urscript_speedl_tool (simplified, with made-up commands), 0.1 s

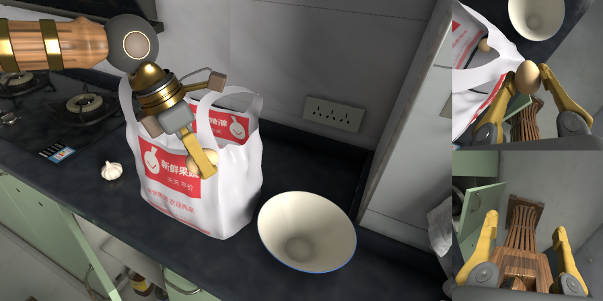R -325 382 67, 0 100 0, -50 0 -87, 100. L -43 322 370, 39 92 -5, 38 -21 -90, 39. Camera 560, 0 63 78, 100 0 0

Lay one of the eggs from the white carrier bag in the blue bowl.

right: speedl(in_tool([0.000, 0.000, 0.000, 0.00, 0.00, 0.00]), a=5)
right: rq_move(0)
left: speedl(in_tool([0.057, 0.062, 0.235, 0.06, 0.27, 0.23]), a=5)
left: rq_move(167)
